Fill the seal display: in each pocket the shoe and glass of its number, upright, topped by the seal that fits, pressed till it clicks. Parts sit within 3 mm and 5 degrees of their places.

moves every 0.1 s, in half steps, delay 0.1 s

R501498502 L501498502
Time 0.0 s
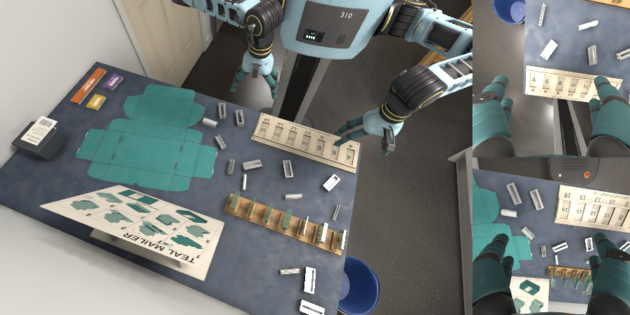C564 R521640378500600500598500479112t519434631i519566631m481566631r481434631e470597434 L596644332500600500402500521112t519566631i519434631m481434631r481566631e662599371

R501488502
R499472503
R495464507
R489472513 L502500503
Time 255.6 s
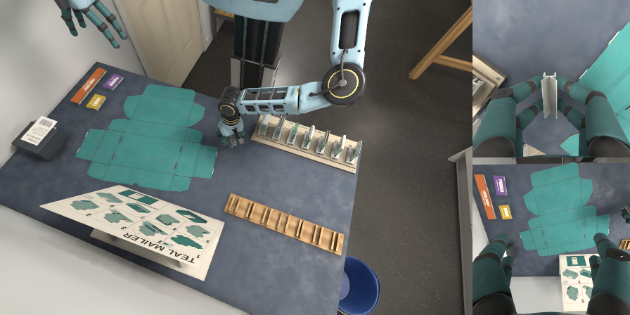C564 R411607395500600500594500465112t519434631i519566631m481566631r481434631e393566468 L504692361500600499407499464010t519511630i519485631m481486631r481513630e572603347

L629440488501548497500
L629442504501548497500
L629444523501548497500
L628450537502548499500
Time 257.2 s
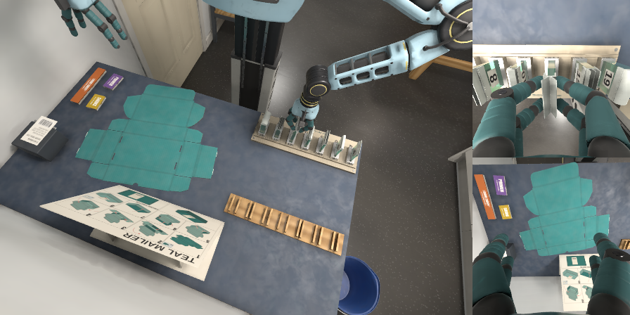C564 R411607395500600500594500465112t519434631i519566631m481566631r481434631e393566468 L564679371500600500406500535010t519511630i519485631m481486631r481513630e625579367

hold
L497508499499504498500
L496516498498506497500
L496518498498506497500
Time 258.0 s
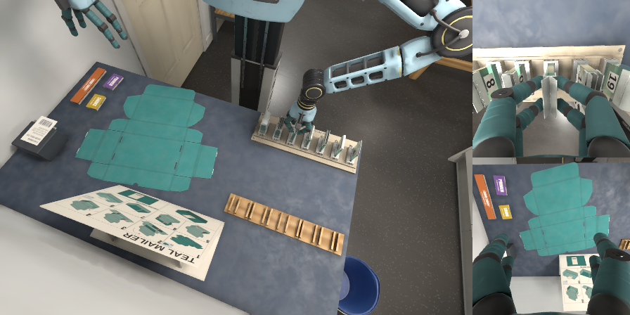C564 R411607395500600500594500465112t519434631i519566631m481566631r481434631e393566468 L564683370502600499408502538010t519511630i519485631m481486631r481513630e623581364

L501506502
hold
hold
hold
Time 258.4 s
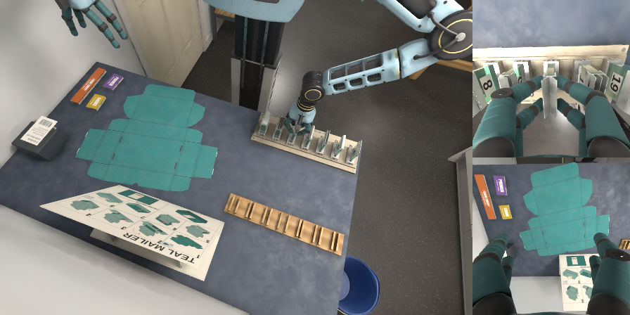C564 R411607395500600500594500465112t519434631i519566631m481566631r481434631e393566468 L564685370502600499408502538010t519511630i519485631m481486631r481513630e622582364

L501504502
L501510502
L501516502
L503520501
L505524501t500475485i500538475m500539473
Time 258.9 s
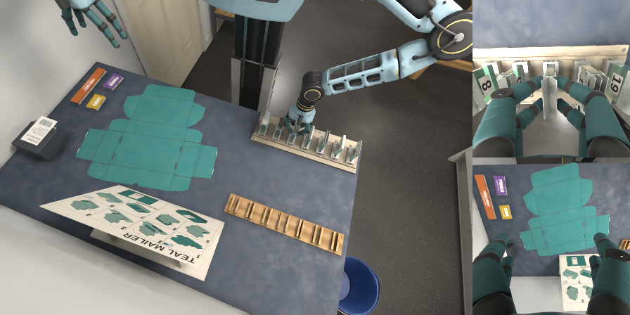C564 R411607395500600500594500465112t519434631i519566631m481566631r481434631e393566468 L563685370502600499408502538010t519511630i519485630m481486631r481512630e621583363

L505526501
hold
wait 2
L506516499
L507508496
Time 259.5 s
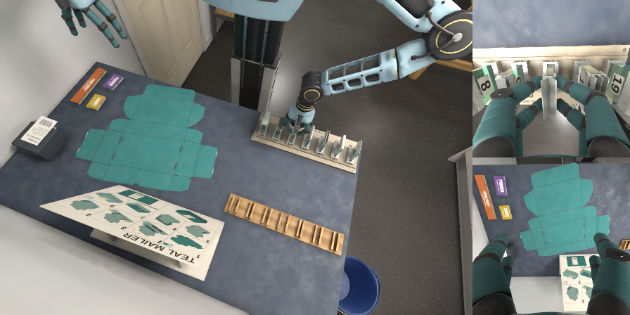C564 R411607395500600500594500465112t519434631i519566631m481566631r481434631e393566468 L563686370502600499408503538010t519510629i519485630m481486631r481512630e621583363

L504504495
L504502495t500481490i500530483m500531482r500471483
Lt500493498i500511496m500512496r500489496
Lt500501500i500499500m500499500r500501500
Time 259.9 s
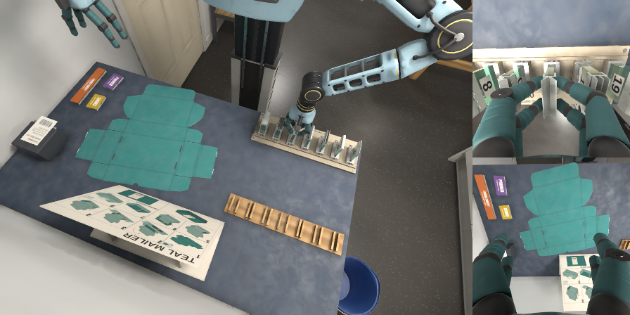C564 R411607395500600500594500465112t519434631i519566631m481566631r481434631e393566468 L564685370502600499408502538010t519511629i519484631m481486631r481512630e622583363

Lt500503500i500497500m500497500r500503500
Lt500504500i500495500m500495500r500504500
Lt500508500i500494500m500494499r500507500
Lt500508501i500496500m500495500r500507500
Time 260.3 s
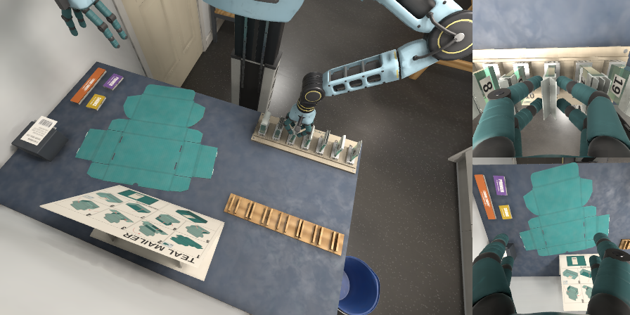C564 R411607395500600500594500465112t519434631i519566631m481566631r481434631e393566468 L564686370502600499408502538018t519515630i519480631m481482631r481516630e622582364

Lt500505501i500499500m500497500r500505500
L500494504r500502501
L500476504
L500454500t500507500i500494500m500493500r500507500
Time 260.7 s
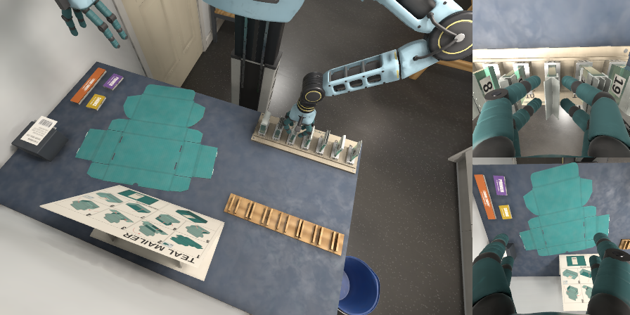C564 R411607395500600500594500465112t519434631i519566631m481566631r481434631e393566468 L564685370502600499408502538027t519522631i519478631m481478631r481522631e622582364

L497430488501500502500t500516500i500484500m500484500r500516500
L490414471500500504500t500515500
L479406447
L471404429
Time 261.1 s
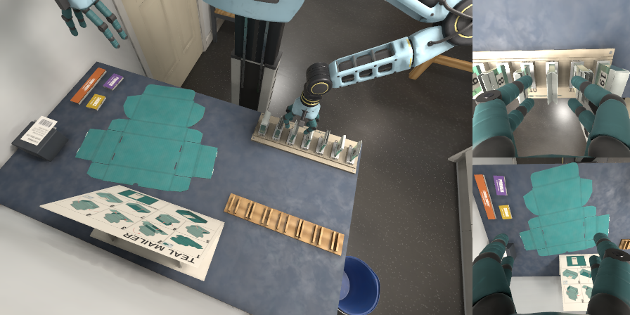C564 R411607395500600500594500465112t519434631i519566631m481566631r481434631e393566468 L563673367500600500407501538055t519536631i519465631m481465631r481535631e626578368

L464404417
L464408417
L469422430
L477442448
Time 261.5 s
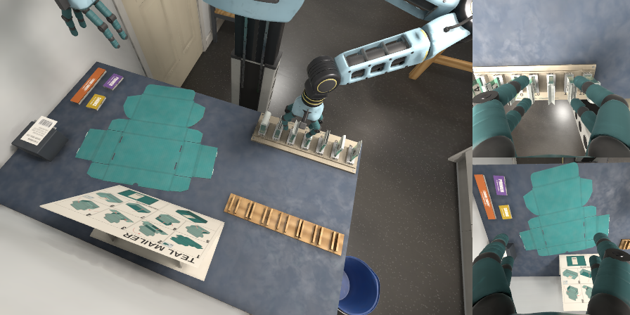C564 R411607395500600500594500465112t519434631i519566631m481566631r481434631e393566468 L556656352500600500408500538059t519538631i519462631m481462631r481538631e626573367

L489466472
L496484489
L501494497500500500500
hold
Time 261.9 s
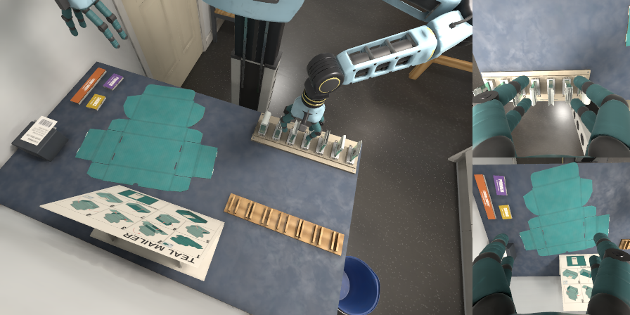C564 R411607395500600500594500465112t519434631i519566631m481566631r481434631e393566468 L555651348500600500408500538059t519538631i519462631m481462631r481538631e625572366

hold
hold
hold
L501500502
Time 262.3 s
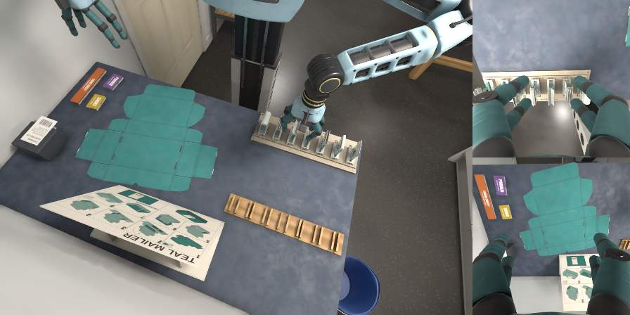C564 R411607395500600500594500465112t519434631i519566631m481566631r481434631e393566468 L555651348500600500407500538059t519538631i519462631m481462631r481538631e625572366

hold
hold
hold
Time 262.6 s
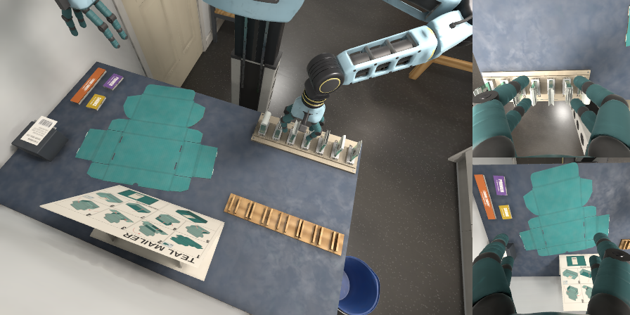C564 R411607395500600500594500465112t519434631i519566631m481566631r481434631e393566468 L555651348500600500407500538059t519538631i519462631m481462631r481538631e625572366

hold
hold
hold
hold
hold
L501500502
done
